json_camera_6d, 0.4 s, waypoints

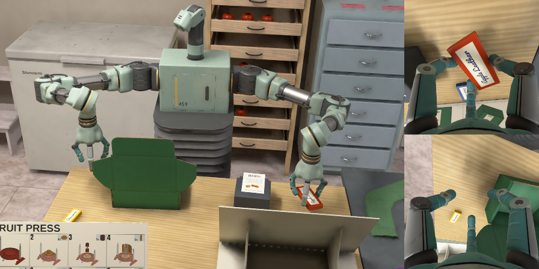R -383 93 1807, -2 86 51, 94 19 -29, 67, tips 0 -41 146, 36 21 147, -36 21 147. L 352 211 1769, -2 86 51, 96 -13 24, 61, tips 0 44 147, 30 -20 146, -30 -20 146. Base. Camera 1938, 2 -86 -51
{"right": {"position": [-0.383, 0.093, 1.807], "rotation": [0.341, -0.475, 0.811, 0.940, 0.187, -0.285], "gripper": 0.067, "thumb": [0.000, -0.041, 0.146], "index": [0.036, 0.021, 0.147], "middle": [-0.036, 0.021, 0.147]}, "left": {"position": [0.352, 0.211, 1.769], "rotation": [-0.272, -0.499, 0.823, 0.962, -0.126, 0.242], "gripper": 0.061, "thumb": [0.000, 0.044, 0.147], "index": [0.030, -0.020, 0.146], "middle": [-0.030, -0.020, 0.146]}, "base": [0.000, 0.000, 0.000]}

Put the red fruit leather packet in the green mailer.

{"right": {"position": [-0.382, 0.093, 1.807], "rotation": [0.341, -0.476, 0.811, 0.940, 0.187, -0.285], "gripper": 0.067, "thumb": [0.000, -0.042, 0.146], "index": [0.036, 0.021, 0.146], "middle": [-0.036, 0.021, 0.146]}, "left": {"position": [0.315, 0.161, 1.751], "rotation": [-0.128, -0.515, 0.848, 0.992, -0.051, 0.118], "gripper": 0.046, "thumb": [0.000, 0.032, 0.145], "index": [0.027, -0.009, 0.144], "middle": [-0.028, -0.011, 0.145]}, "base": [0.000, 0.000, 0.000]}
